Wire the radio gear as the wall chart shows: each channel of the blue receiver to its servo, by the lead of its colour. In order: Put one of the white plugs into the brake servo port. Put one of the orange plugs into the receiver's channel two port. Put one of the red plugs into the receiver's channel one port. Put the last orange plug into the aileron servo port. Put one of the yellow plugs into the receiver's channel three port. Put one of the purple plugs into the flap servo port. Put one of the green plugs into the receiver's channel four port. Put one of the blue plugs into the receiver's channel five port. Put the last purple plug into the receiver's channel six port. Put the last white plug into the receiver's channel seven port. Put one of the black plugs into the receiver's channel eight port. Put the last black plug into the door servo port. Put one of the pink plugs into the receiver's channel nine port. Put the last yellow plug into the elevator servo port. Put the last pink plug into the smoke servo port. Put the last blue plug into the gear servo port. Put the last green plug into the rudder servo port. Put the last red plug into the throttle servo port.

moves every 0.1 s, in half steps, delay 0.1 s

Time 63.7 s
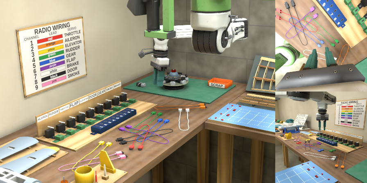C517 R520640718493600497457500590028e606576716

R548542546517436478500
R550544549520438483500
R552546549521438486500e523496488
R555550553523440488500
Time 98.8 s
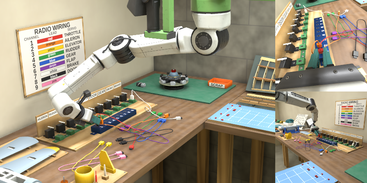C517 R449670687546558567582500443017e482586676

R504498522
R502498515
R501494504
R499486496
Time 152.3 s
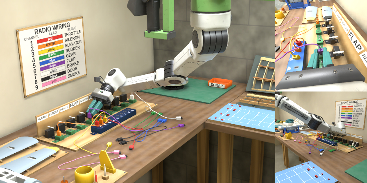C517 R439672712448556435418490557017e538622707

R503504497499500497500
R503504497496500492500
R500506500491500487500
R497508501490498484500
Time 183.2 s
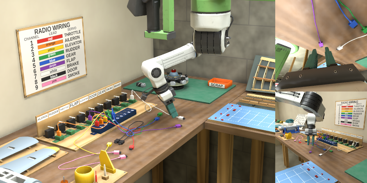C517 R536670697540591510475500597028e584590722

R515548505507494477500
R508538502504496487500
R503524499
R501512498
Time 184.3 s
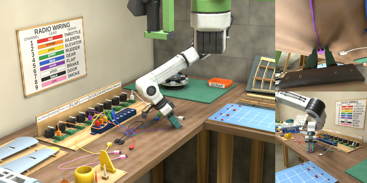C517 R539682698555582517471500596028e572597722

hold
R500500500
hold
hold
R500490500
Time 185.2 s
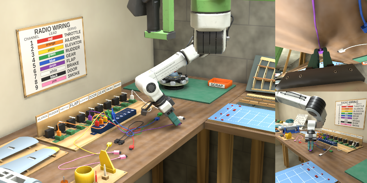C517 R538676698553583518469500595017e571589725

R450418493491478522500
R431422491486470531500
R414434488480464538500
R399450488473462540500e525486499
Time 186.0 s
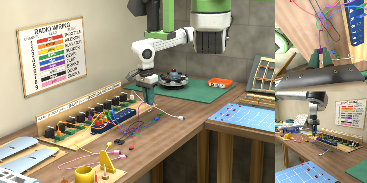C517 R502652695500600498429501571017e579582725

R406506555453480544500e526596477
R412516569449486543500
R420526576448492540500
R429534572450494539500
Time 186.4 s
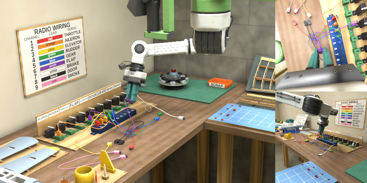C517 R484653705475591466420501560017e581597721

R441540563453496536500
R457542545462498528500
R470540528473500519500
R483532514484500512500
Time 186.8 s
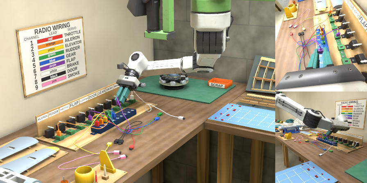C517 R471660719457565437418500557017e569614716

R494524505492500506500
hold
hold
hold
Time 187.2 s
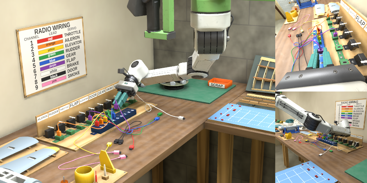C517 R469664721453557432418500557017e564618714

R500502500
hold
hold
hold
R503510497503500505500
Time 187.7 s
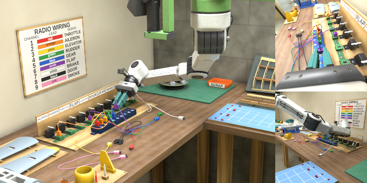C517 R469665721453557433418500557017e563618714

R506520495507500511500
R506524495509500513500
R505522497507500513500
R504516499
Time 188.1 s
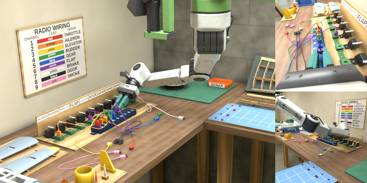C517 R470668720450557435418492556017e566621712

R505508497
R503504497499500496500
R503504497496500492500
R500506500493500487500
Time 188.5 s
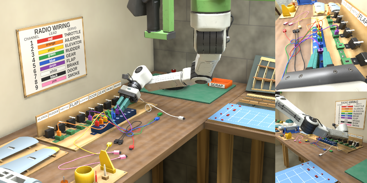C517 R471670720448556436418490557017e567623710

R497508501490500484500
R497512501493498487500
R500514500
R500516500
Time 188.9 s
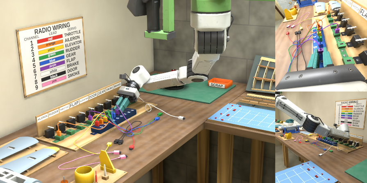C517 R470671720453556431417500556017e562621712

R500518500
R500514500
hold
hold
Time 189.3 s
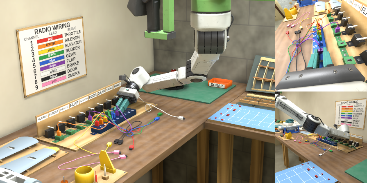C517 R470672720453556431417500556017e562622711

R500504500
R500498500
R500496500
hold
hold
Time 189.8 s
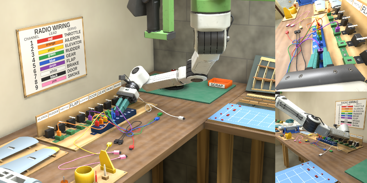C517 R470672720454557432417500556017e562621712

R500496500500500500511
hold
hold
hold
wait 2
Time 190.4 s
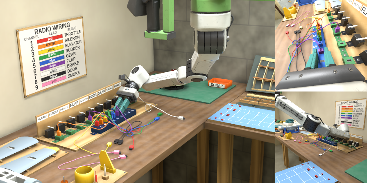C517 R470672720454557432417500556028e563621712

hold
hold
R507488504500502500500
R514472510503504499500
R525452514508510494500
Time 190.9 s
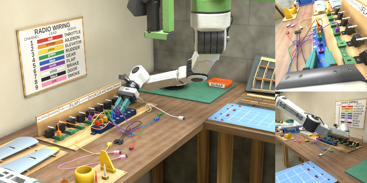C517 R471671720453557432418500557028e563621712

R538440514514518490500
R555436513520530481500
R569444509527540473500
R580462506529546467500
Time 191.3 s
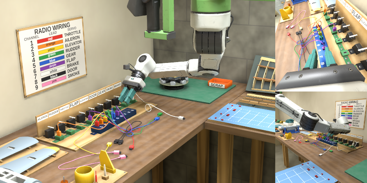C517 R479659724450568446427500568028e580614714

R587480502526548462500
R585492501524550457500
R585500501521552454500
R585504501515552452500e521418513
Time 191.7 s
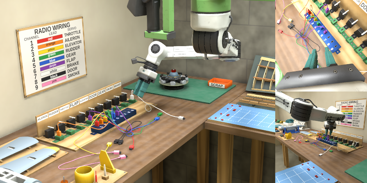C517 R497654724459589480456500590028e600598715

R585504501511552451500e497428516
R585506501508552448500e484440518
R585510501501552448500e476454518
R585520501496552451500
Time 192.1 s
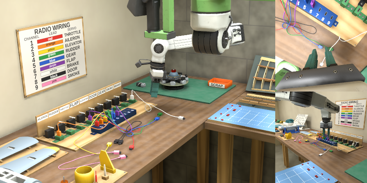C517 R516655725490600500494500600028e602582717

R585532501492548451500
R577540501490540459500
R563542501490532470500
R544536499494522479500
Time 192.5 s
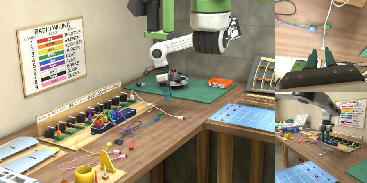C517 R534661725523597493529500596028e598579720

R527528500495512488500
R513514500
hold
hold
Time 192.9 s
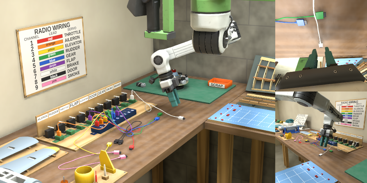C517 R541667725531594486539500592028e598582719

hold
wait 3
R508512496497502491500
R515528492491502481500
R520546489487502473500
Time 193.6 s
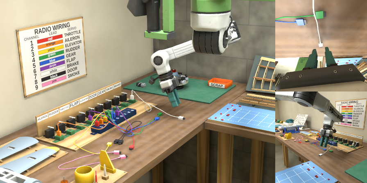C517 R541668725534593486540500592028e597582720

R520554489487504469500
R515548492491504476500
R508538496495502488500
R503524499
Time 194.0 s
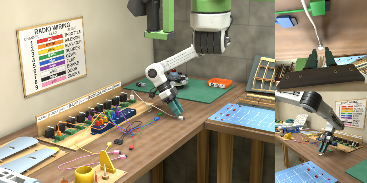C517 R545679723551583477542500591028e586590722

R500512500
R500504500
hold
R499500497500500500472
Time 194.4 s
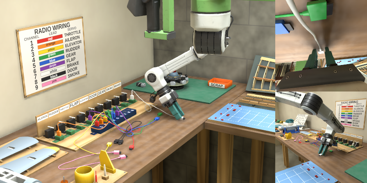C517 R545682723552582476542500591028e584592722

hold
R500500500
R500500500
hold
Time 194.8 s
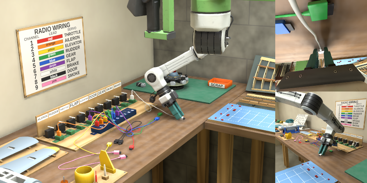C517 R545682723552582476542500591017e584592722

hold
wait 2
R500490500
R500478500500498500500
R495460496501492503500
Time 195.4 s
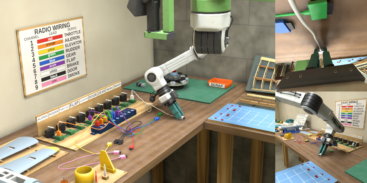C517 R545681723552582476542500591017e584592722

R488444492502484507500e511468504
R475430486504474514500
R462422480505462518500
R446426471504448526500
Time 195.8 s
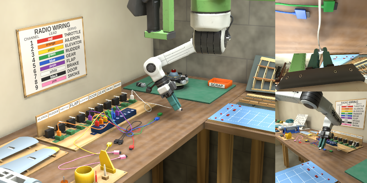C517 R541668721548586486527500596017e587584723

R432436462503440532500
R419452456499436537500
R410466451494436540500
R407474450488436540500e500510500
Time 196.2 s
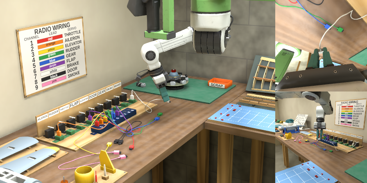C517 R525656712527596505481500598017e587573724

R405478454484438539500
R405486469477442539500
R407494490472450542500
R411502518466460544500
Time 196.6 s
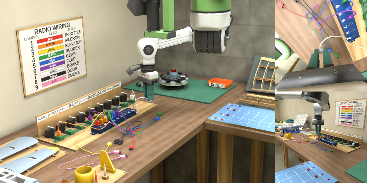C517 R505652704497600497440501580017e586577724

R414508540459466544500
R418516561455474543500e488606479
R425522573454482540500e463610478
R434530572453488538500e441596480
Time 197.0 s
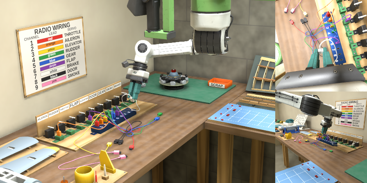C517 R486653713471588463422501563017e586594721

R441536561456490534500e424578483
R456540547464494529500
R469538532471496520500
R483532520481498513500
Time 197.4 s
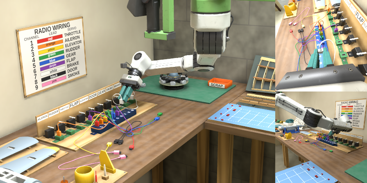C517 R475660725457565437418500557017e571611717

R493524508490502505500
R499514502496502501500
hold
R500502500500500500500
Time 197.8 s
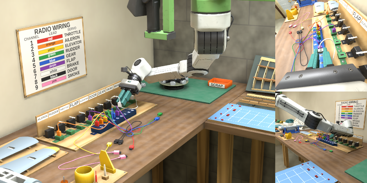C517 R473664727454558433418500557017e564615715

R502500501
hold
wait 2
R505510497505500506500
R508520496509500511500
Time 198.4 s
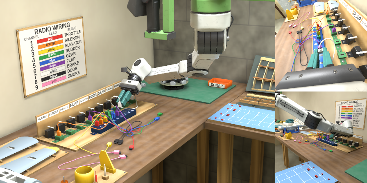C517 R473665727454558433418499557017e564616715

R505524497509500513500
R505520497507500511500
R505514497505500506500
R505508497
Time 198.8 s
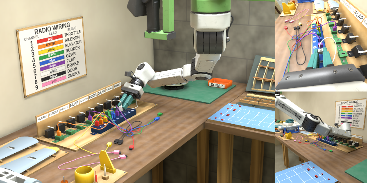C517 R475670726449558437418489556017e568620713

R503506497499500497500
R503504499496500492500
R499504502493500487500
R497506503490500484500
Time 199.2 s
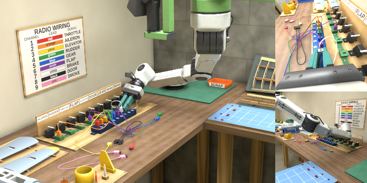C517 R475670726450558436418492557017e568620712

R497510501493500487500
R500512500
R502516501
R502516501
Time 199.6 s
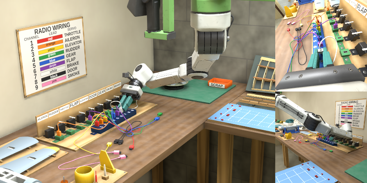C517 R475671726454558433418500557017e563618713

R502516501
hold
hold
R502502501
R502498501
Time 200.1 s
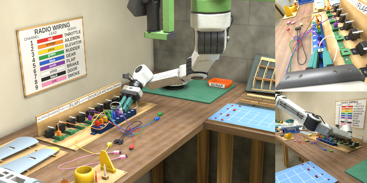C517 R475672726454558433418500557017e563619713

R502496501
hold
hold
R500500500
